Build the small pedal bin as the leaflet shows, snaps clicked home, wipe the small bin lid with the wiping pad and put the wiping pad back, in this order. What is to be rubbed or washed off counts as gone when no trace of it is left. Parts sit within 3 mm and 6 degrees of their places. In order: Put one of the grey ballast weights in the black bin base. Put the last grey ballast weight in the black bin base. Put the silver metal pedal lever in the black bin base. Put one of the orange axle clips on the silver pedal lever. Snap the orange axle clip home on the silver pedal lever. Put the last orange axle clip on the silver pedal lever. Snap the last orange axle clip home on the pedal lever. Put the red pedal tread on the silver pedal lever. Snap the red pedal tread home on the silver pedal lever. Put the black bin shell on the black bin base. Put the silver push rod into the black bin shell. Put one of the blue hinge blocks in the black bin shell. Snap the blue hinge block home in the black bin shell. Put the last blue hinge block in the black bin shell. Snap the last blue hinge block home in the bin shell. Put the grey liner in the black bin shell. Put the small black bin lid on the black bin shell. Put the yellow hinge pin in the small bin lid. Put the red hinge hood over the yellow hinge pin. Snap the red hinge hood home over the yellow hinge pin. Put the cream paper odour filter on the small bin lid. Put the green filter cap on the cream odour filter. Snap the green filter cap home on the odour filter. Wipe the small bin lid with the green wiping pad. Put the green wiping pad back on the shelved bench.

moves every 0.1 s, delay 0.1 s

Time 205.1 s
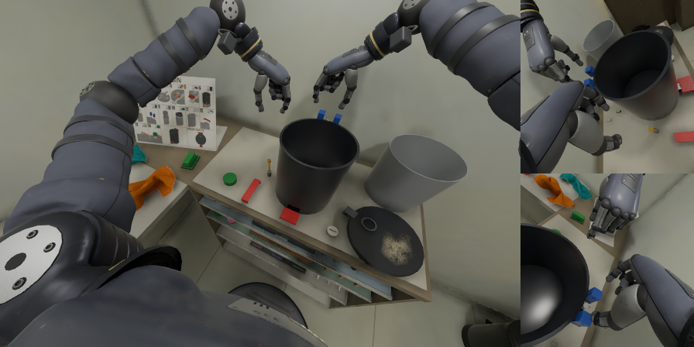C551 R550565367500600500411500545037t516511625i515583625m507543574r490540566l479540559e588531283 L509568363499600500401499513028t515483625i515423625m507457574r490460566l479461559e422551335

hold
hold
R499498499
hold
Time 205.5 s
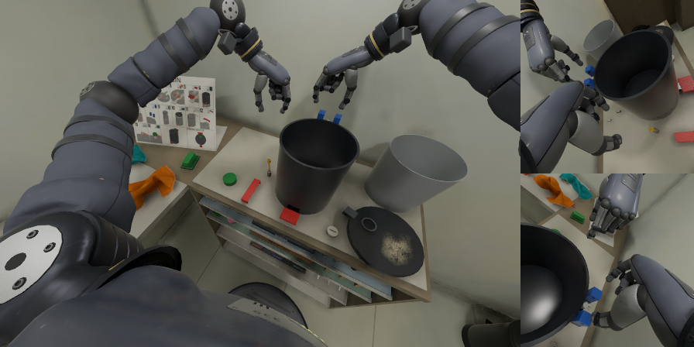C551 R550566367500600500411500545037t516511625i515583625m507543574r490540566l479540559e588531283 L509568363499600500401499513028t515483625i515423625m507457574r490460566l479461559e422551335

hold
hold
hold
R500493500
R500487500
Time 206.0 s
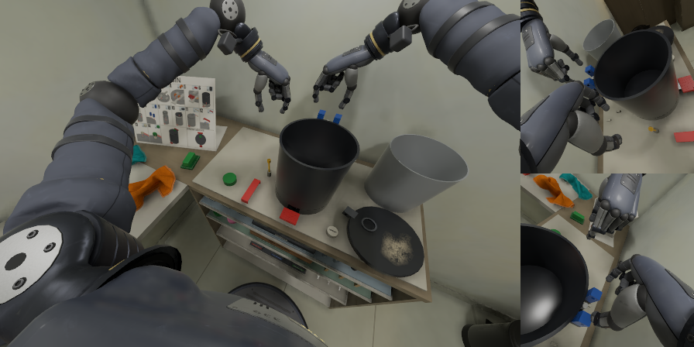C551 R550565366500600500411500545037t516511625i515583625m507543574r490540566l479540559e587531283 L509568363499600500401499513028t515483625i515423625m507457574r490460566l479461559e422551335

R500490500
hold
hold
hold
hold
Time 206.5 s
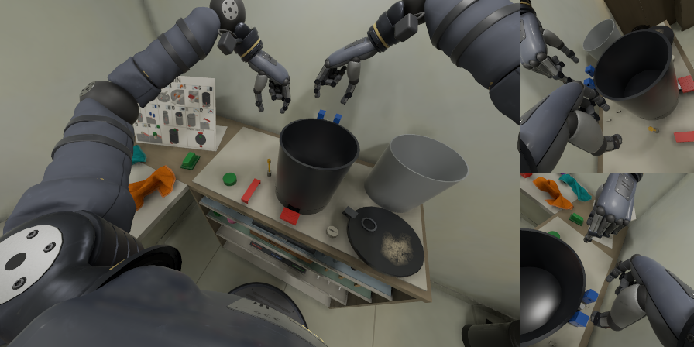C551 R550562367500600500411500545037t516511625i515583625m507543574r490540566l479540559e586530283 L509568363499600500401499513028t515483625i515423625m507457574r490460566l479461559e422551335

Ri500501500
Rt499497500i500504501m499500505r500500501
Rt499490500i502511501m499503521r500498512l501498506
Rt500483500i504518500m498525543r498512541l501500525
Rt500480498i506517498m498549544r496539554l497523546
Ri504512498m499558530r497565542l491556540
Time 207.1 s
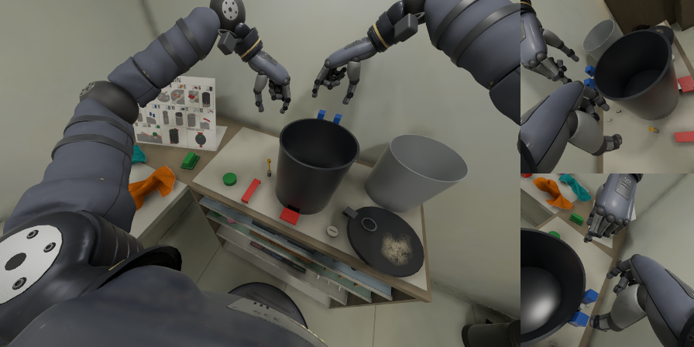C551 R550562367500600500411500545053t515502625i517594627m505546596r490538581l480537567e586530283 L509568363499600500401499513028t515483625i515423625m507457574r490460566l479461559e422551335

Rm500536511r499550518l491563518
Rm500520501r501526502l495542499
Rm500508499r501513498l500519493
Rl501506497
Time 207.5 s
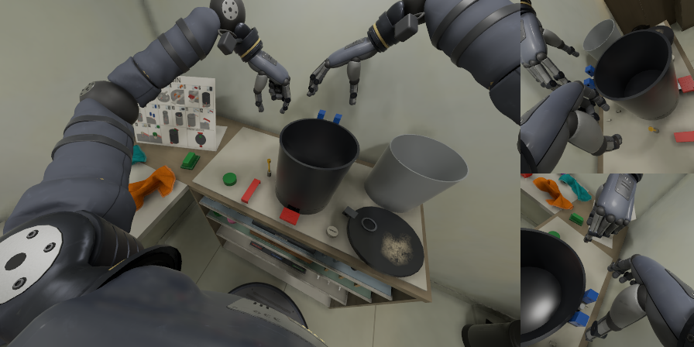C551 R550562367500600500411500545096t515488623i521605624m504600626r487598623l471598605e586530283 L509568363499600500401499513028t515483625i515423625m507457574r490460566l479461559e422551335

hold
hold
hold
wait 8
R511502491501504501500t500509501i500492501m500496500r500496500l500498501e524495486
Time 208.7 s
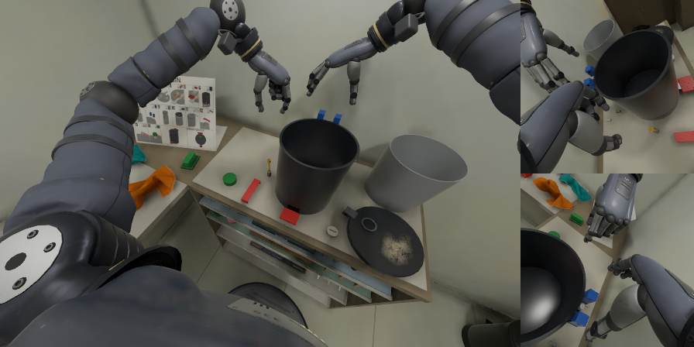C551 R550562367500600500411500545096t515488623i521606624m504606625r488607622l472604602e586530283 L509568363499600500401499513028t515483625i515423625m507457574r490460566l479461559e422551335

R524504482503508502500t500516501i500483501m500488500r500488500l501492504e547495472
R535506474505512504500t500515501m500488500e559498459
R541507469506514505500t500513500i500487500m500488500r500489500e559500452
R542507466506514505500t500513500i500487500m500488500r500489500l500493503e553502448
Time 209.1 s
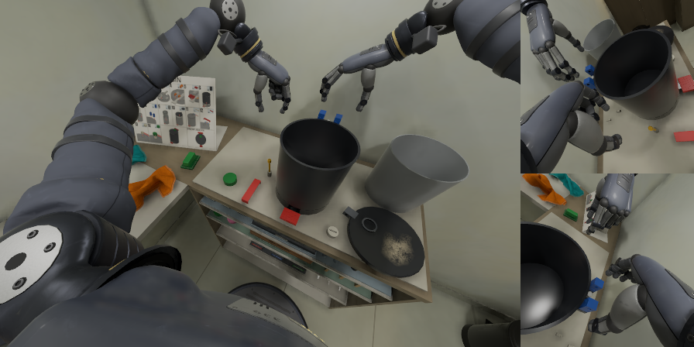C551 R559563360498600505416496555077t515502624i521591625m504596625r488597622l472598606e603528272 L509569362499600500401499513028t515483625i515423625m507457574r490460566l479461559e422551335

R539508467506514505500t500513500i500488500m500488500r500489500l500487503e545505446
R538509468505514505500t500507500i500495500m500488500r500489500e537506447
R540508468505514504500t500504500i500496500m500495500r500490500l500492501e531508447
R541508468506514504500t500502500m500495500r500495500l500495500e526510447
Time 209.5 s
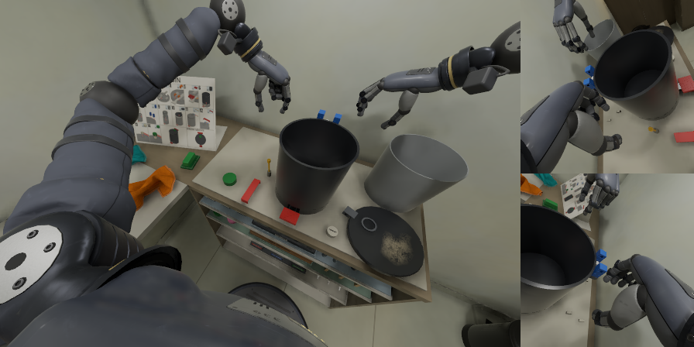C551 R577567346492599515431484571050t515515624i521578625m504582625r488584622l473585609e623530248 L509568363499600500401499513028t515483625i515423625m507457574r490460566l479461559e422551335

R541509468506514505500t500501500i500499500m499500500r500496500l500496500e521511446
R540508468505514505500t500507499i500496500m500498500
R540508468505515504500t500501500i500499500
R540508468505515504500t500508499i500495500m500497500l500499500
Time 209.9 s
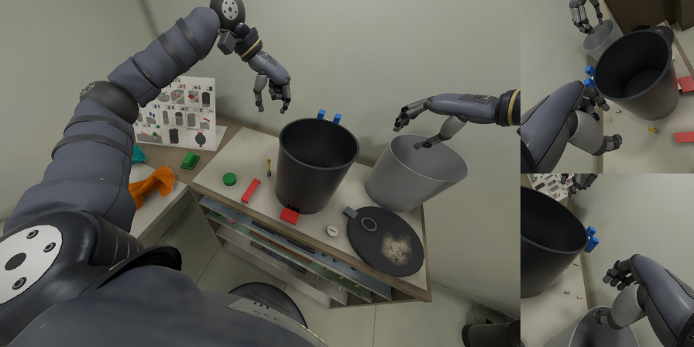C551 R595570332490596526450472582045t515518624i521576625m504579625r488578622l473580609e633535224 L509568363499600500401499513028t515483625i515423625m507457574r490460566l479461559e422551335

R540509468505514505500t500497500i500502500m500498500
R540509469506514504500
R538510471505513504500
R526516479503509503500
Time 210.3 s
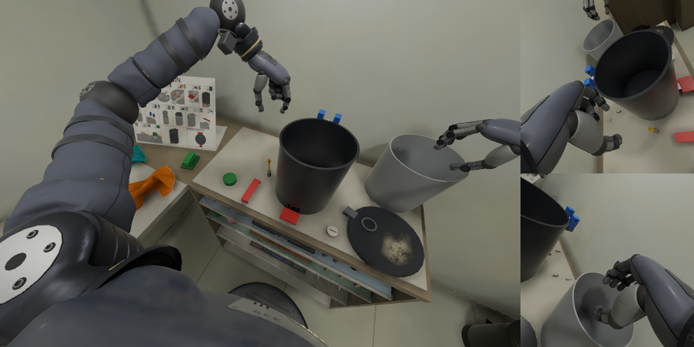C551 R613574318491592537472462588042t515519624i521575625m504577625r488577622l473579609e635544201 L509568363499600500401499513028t515483625i515423625m507457574r490460566l479461559e422551335

R514519489502505501500
R505513496501503500500
R501505500500501500500
hold
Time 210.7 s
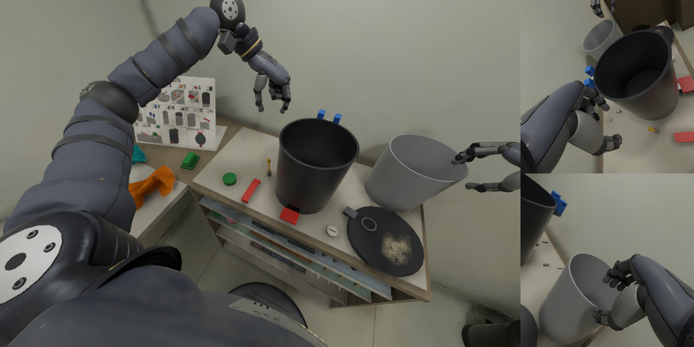C551 R621580312492590542482457589044t515517624i521577625m504577625r488577622l473579609e634549192 L509568363499600500401499513028t515483625i515423625m507457574r490460566l479461559e422551335

hold
R500509499
R500518500
R500521500
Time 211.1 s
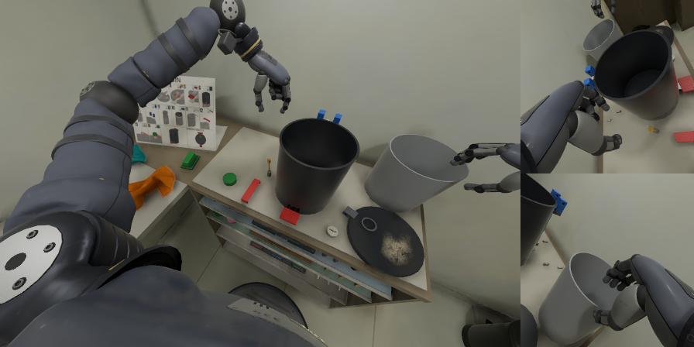C551 R621582312492591542482458589044t515517624i521577625m504577625r488577622l473579609e634550192 L509568363499600500401499513028t515483625i515423625m507457574r490460566l479461559e422551335

R499520500
R499518500e500500502
R500514500e500498502
R500508500500499500500
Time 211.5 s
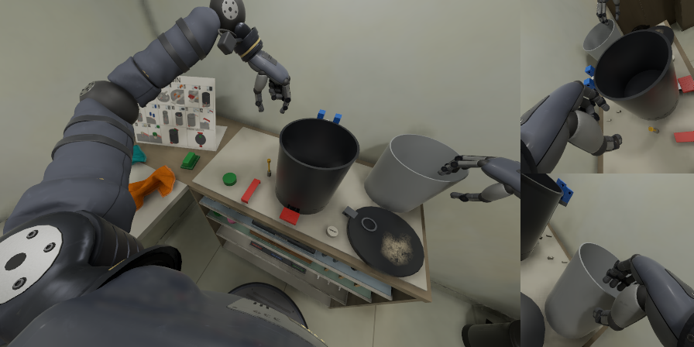C551 R620591312492591541482458589044t515517624i521577625m504577625r488577622l473579609e634551192 L509568363499600500401499513028t515483625i515423625m507457574r490460566l479461559e422551335

hold
hold
Rt500504500i500496500m500496500r500495500l500496500
Ri500495500m500495500r500494500l500495500
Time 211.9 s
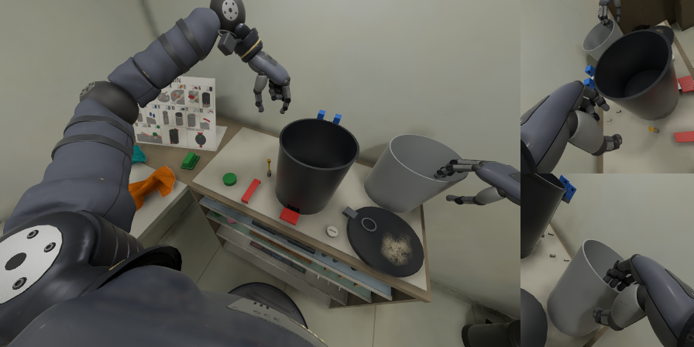C551 R620594312491591541481458589044t515517624i521577625m504576625r488577622l473579609e634551193 L509569363499600500401499513028t515483625i515423625m507457574r490460566l479461559e422551335

Rt500504500m500495500l500495500
Rt500503500i500496500m500495500r500494500l500495500
Rt500503500i500496500m500495500r500494500l500495500
Ri500496500m500495500r500494500l500495500
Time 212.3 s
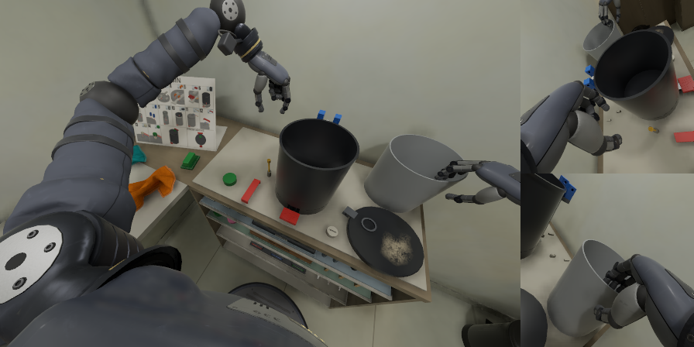C551 R620594312491591541481458589034t515522624i521571625m504570625r488570622l472572609e634551193 L509569363499600500401499513028t515483625i515423625m507457574r490460566l479461559e422551335

Rt500503500i500496500m500495500r500494500l500495500
Rt500503500i500496500m500495500r500494500l500495500
Rt500503500i500496500m500495500r500494500l500495500
Rt500504500i500496500m500495500r500494500l500495500
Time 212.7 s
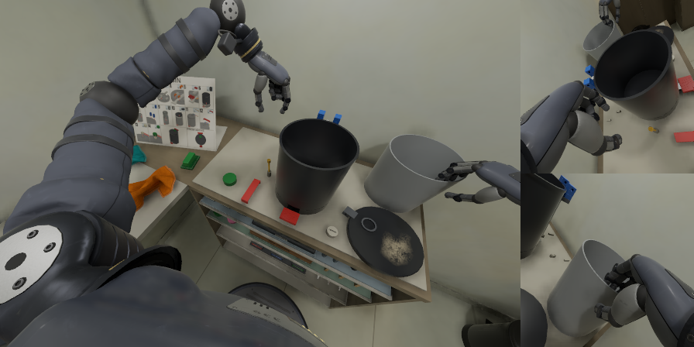C551 R620593312491591541481458589025t515525624i521566625m504564625r488562622l472566609e634551193 L509569363499600500401499513028t515483625i515423625m507457574r490460566l479461559e422551335

Rt500504500i500496500m500495500r500494500l501500500
Rt500504500i500495500m500495500r500494499l500501500
Rt500504500i500495500m500495500r500494499
Rt500504500i500495500m500495500r500499499
